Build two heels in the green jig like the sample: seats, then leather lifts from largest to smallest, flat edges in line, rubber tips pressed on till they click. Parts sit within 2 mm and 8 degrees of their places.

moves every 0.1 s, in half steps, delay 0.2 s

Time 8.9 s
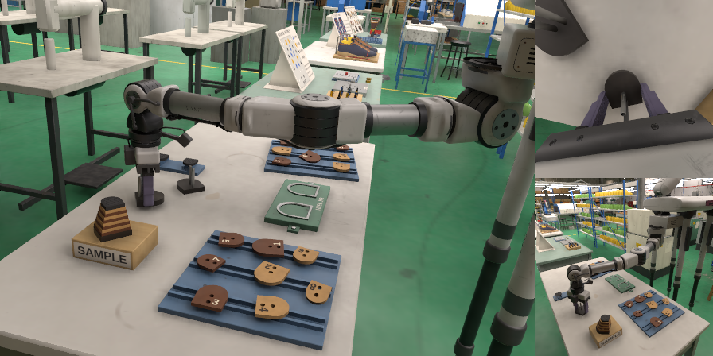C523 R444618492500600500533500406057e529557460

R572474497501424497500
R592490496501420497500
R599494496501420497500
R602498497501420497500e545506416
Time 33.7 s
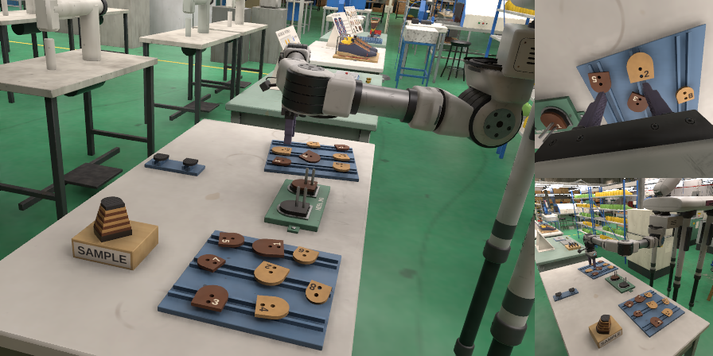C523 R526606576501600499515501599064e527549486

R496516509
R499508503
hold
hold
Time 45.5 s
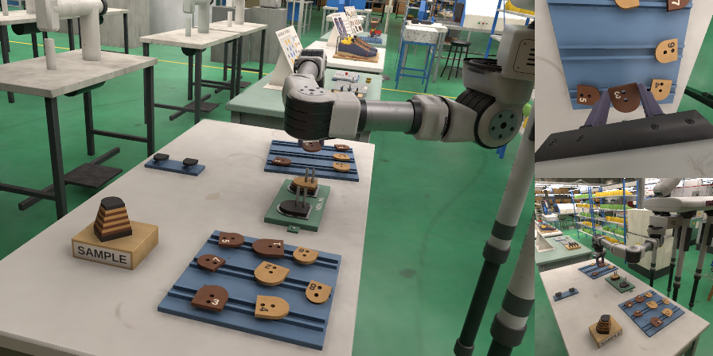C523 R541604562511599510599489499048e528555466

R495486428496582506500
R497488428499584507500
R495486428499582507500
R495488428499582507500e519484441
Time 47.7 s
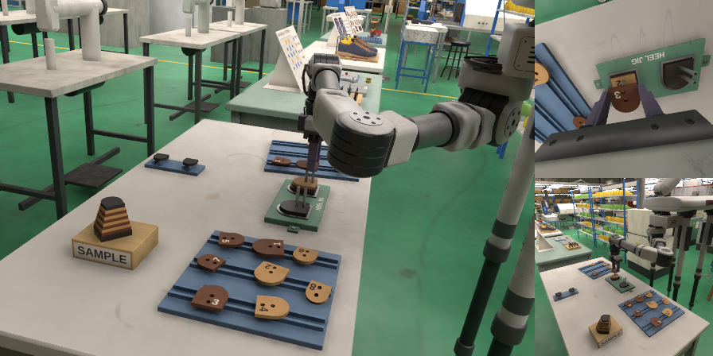C523 R538603518500600500477500403048e545556428

R500512500
R500510500
R500506500
hold
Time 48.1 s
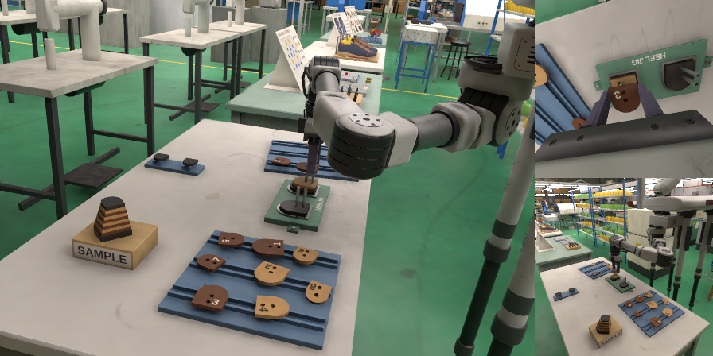C523 R539604518500600500477500403048e545557428

hold
R500508500
R500518500
R500528500
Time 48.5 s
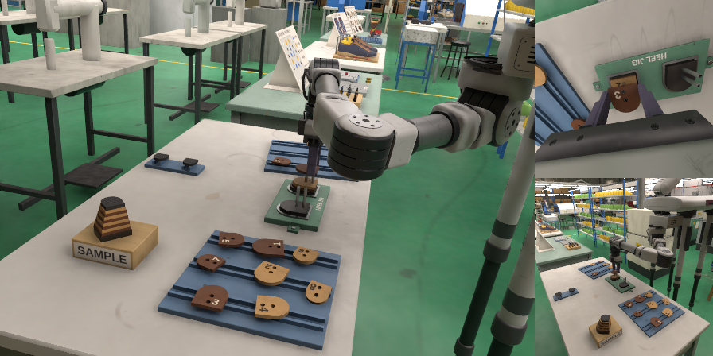C523 R539605518500600500477500403048e545558428

R500532500
R500528500
R500520500500500500510
R500510500
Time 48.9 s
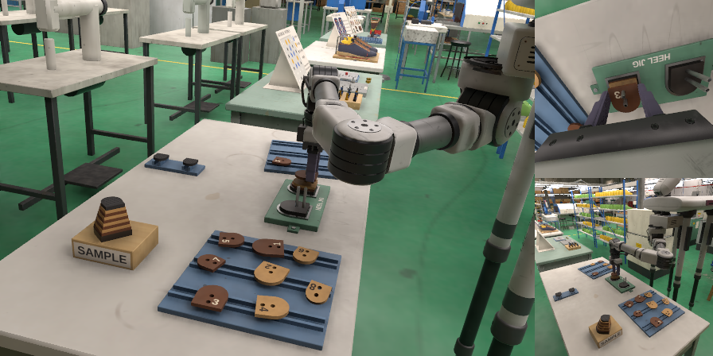C523 R539610518500600500477500403048e545560427

hold
hold
hold
hold
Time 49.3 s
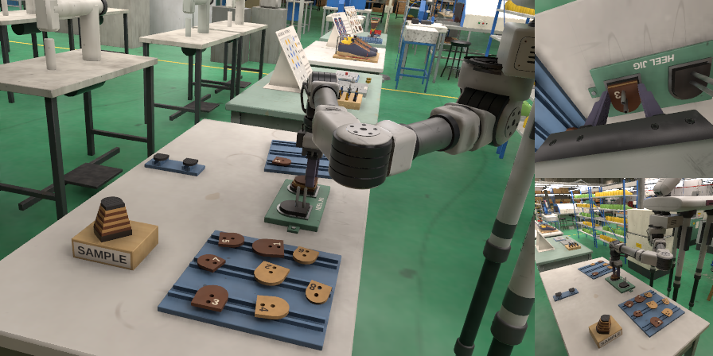C523 R539613518500600500477500403057e545561427

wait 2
R500488500
R500474500500496500500
R502454504500476500500
R508442512500454500500
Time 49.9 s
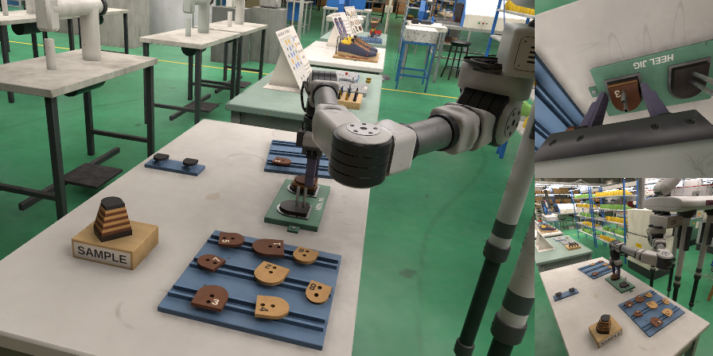C523 R538611518500600500477500403058e545561427

R520452535500434500500e474472533
R535474559500424500500e461478560
R545492576499420498500e453482580
R550500585499418498500e453476592
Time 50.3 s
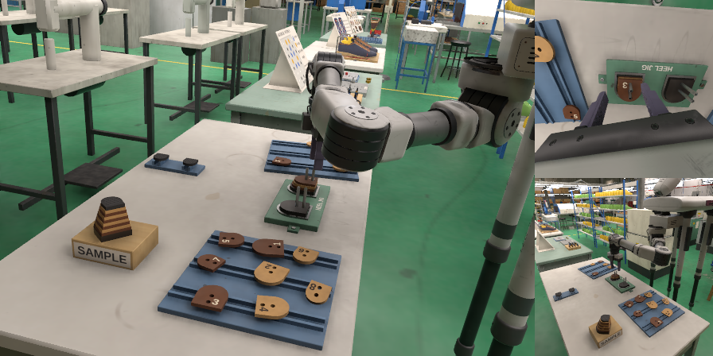C523 R542601524500600500519500402058e540554434

R551508586500418500500e456484599
R551512586500418500500
R551518586500418500500
R550520585500420500500
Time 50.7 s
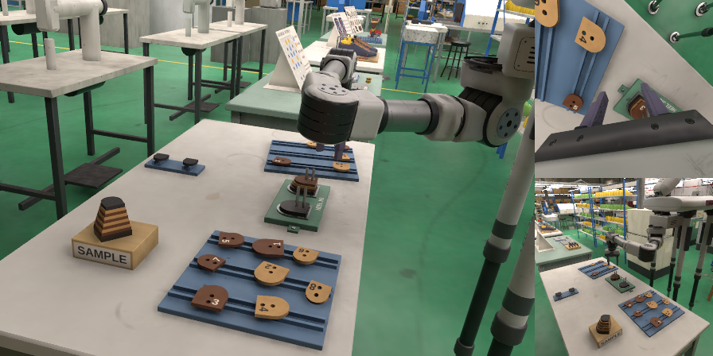C523 R553602542500600500570500428058e531550454

R547526579500426500500
R541528567502434499500
R527528544502456499500
R514526522502478499500
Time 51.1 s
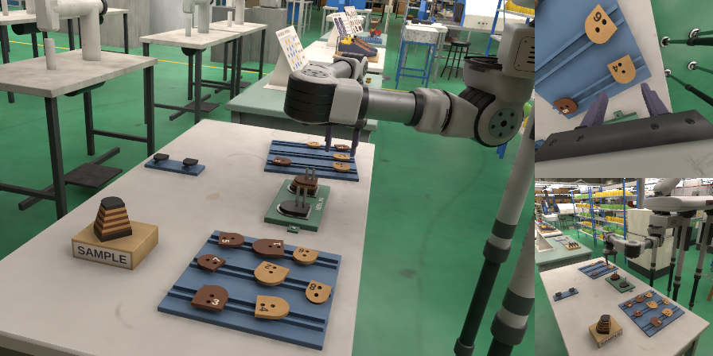C523 R561606556500600499595500468058e527549470

R504516507
hold
R500500500
hold
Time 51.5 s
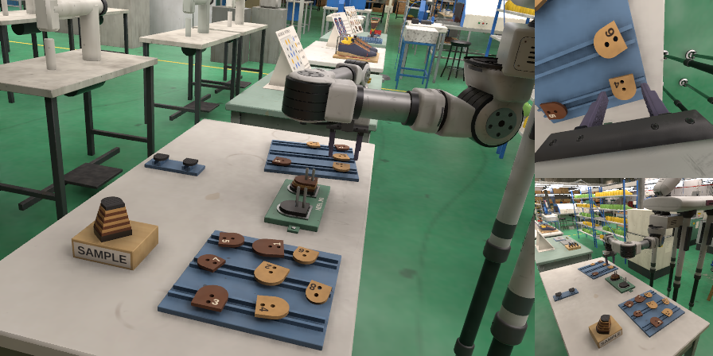C523 R564611561500600500598500483058e527551478

hold
R500506500
R500514500
R498524501
R498528501
R500526500
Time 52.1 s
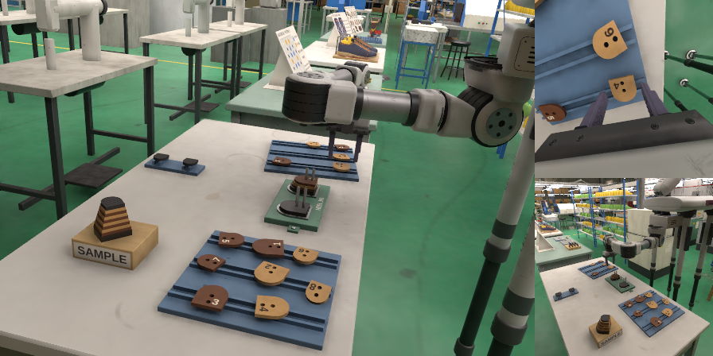C523 R564613561500600500598500482058e527552478

R500518500
R500510500
hold
hold
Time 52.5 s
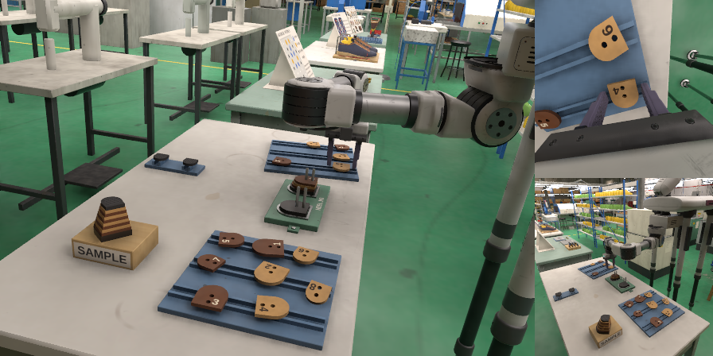C523 R564617561500600500598500482058e527554478

R500500500500498500479
hold
hold
hold
hold
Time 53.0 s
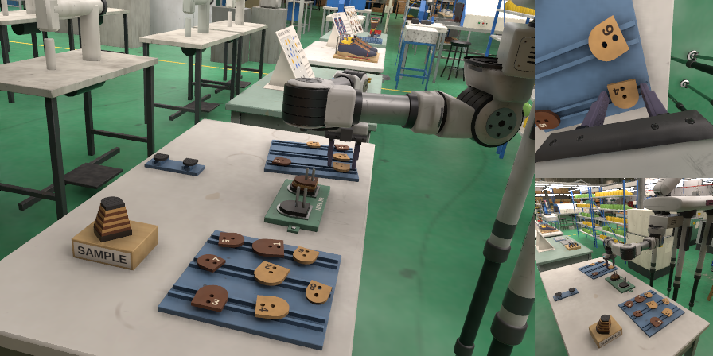C523 R564618561500600500599500483049e527554478

hold
R500488500
R500476500500504500500e500496500
R498458496500520500500
R494446488500540500500
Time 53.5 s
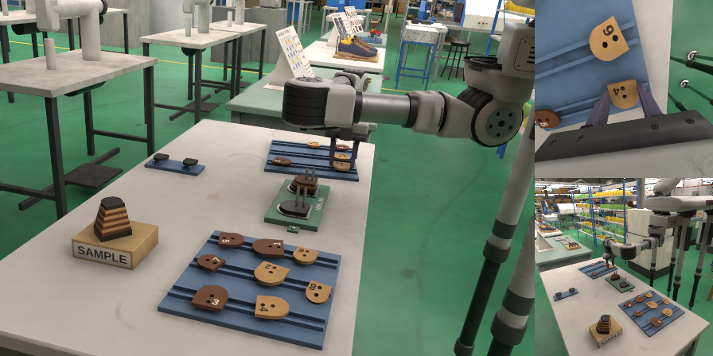C523 R564615561500600500598500482046e527553478

R478448466500560500500
R465460444500570500500
R455472429500576500500
R452478424500576500500
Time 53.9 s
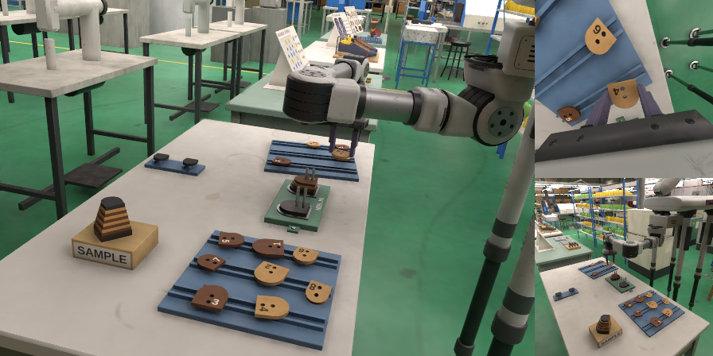C523 R561606556500600500588500453046e527550474

R449480423501578502500e526510406
R449480423501578502500e530516406
R450484420498578501500
R450486420498576501500
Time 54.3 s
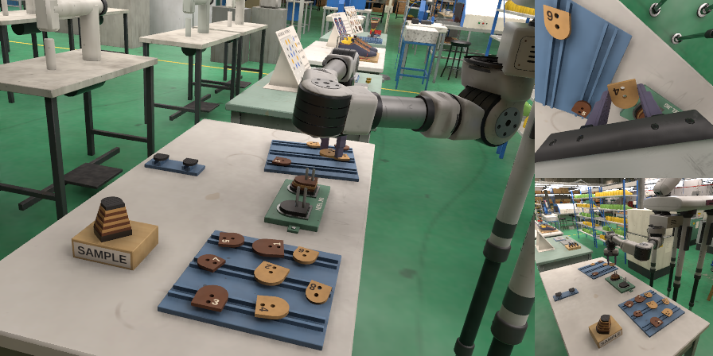C523 R551601541500600501551501414046e531550454

R452488424498574501500
R455492429500570500500e543494426
R466504446500554500500e536478448
R477514464500536500500e526486462
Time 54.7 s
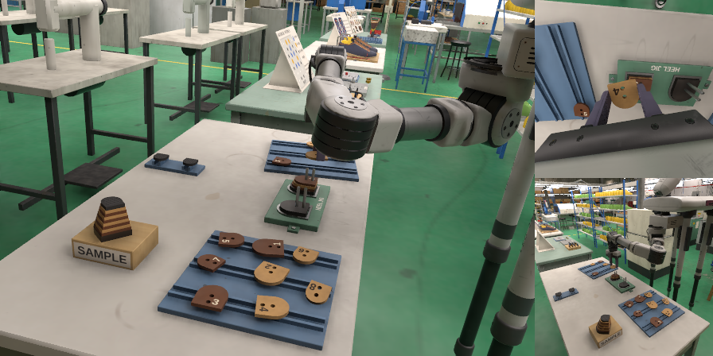C523 R541598525500600500500500400046e539553436

R489518483498520501500
R495518494
R500514500
R501506502
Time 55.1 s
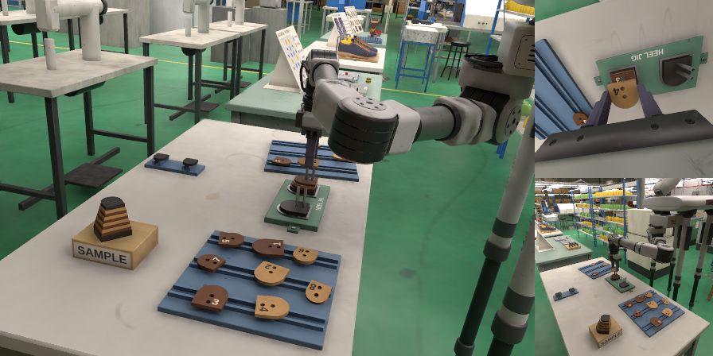C523 R537601518500600500477500403046e544551428

R500502500
hold
hold
hold
hold
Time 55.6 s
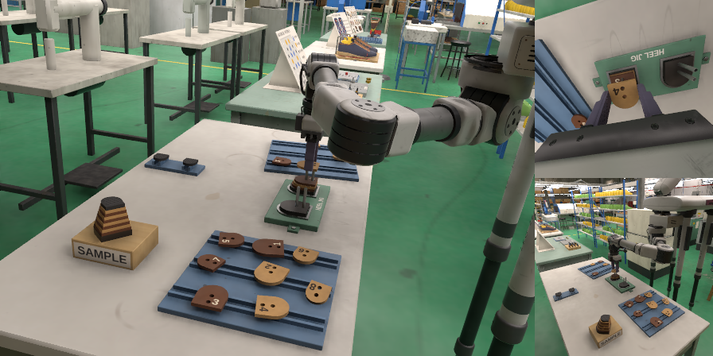C523 R537602518500600500477500403046e544552428

R500502500
R500506500
R500510500
R500512500
R501510502
hold
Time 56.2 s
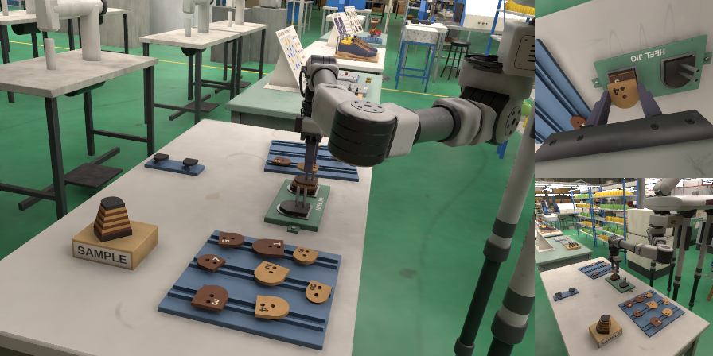C523 R537604518500600499477500403046e544552428

hold
hold
R500508500
R500516500
R500522500
